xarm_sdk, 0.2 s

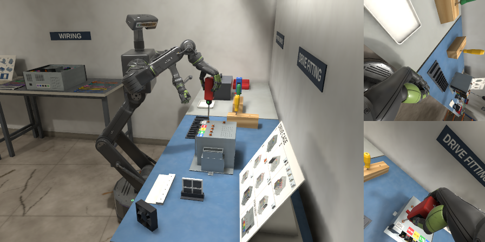R 442 -474 331, -1 1 -100, 100 -8 -1, 34, tips 25 21 124, 20 71 126, 3 69 125, -12 59 120, -28 65 109. L 308 94 111, -1 -100 4, -53 4 85, 0, tips 15 -44 124, 21 -54 126, 4 -51 125, -13 -51 121, -28 -53 109. Base. Camera 372 -1775 676, -5 93 -37, 100 4 -3
right.set_servo_cartesian([441.8, -474.3, 331.3, -179.5, -0.6, 85.3])
right.set_gripper_position(300)
right.move_thumb(25.3, 21.3, 124.3)
right.move_index(19.6, 71.5, 125.6)
right.move_middle(2.8, 69.0, 124.6)
right.move_ring(-12.1, 58.8, 120.2)
right.move_little(-28.0, 65.2, 109.5)
left.set_servo_cartesian([307.7, 94.4, 111.3, 87.2, -32.2, 0.7])
left.set_gripper_position(0)
left.move_thumb(14.8, -44.1, 124.2)
left.move_index(21.1, -54.2, 125.8)
left.move_middle(4.4, -50.6, 125.4)
left.move_ring(-12.8, -50.8, 121.5)
left.move_little(-27.7, -52.9, 109.3)
base.move(0.0, 0.0, 0.0)

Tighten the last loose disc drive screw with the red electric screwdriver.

right.set_servo_cartesian([440.9, -473.2, 336.8, -180.1, -0.7, 90.3])
right.set_gripper_position(161)
right.move_thumb(24.3, 60.3, 109.3)
right.move_index(20.3, 45.1, 116.7)
right.move_middle(3.8, 54.0, 118.5)
right.move_ring(-12.2, 62.0, 121.2)
right.move_little(-27.9, 65.2, 109.5)
left.set_servo_cartesian([307.3, 95.0, 111.2, 87.1, -32.2, 0.7])
left.move_thumb(14.8, -48.0, 123.0)
left.move_index(20.8, -51.2, 124.8)
left.move_middle(4.5, -49.6, 124.9)
left.move_ring(-12.8, -50.7, 121.5)
left.move_little(-27.7, -53.1, 109.3)
base.move(0.1, 0.0, 0.0)
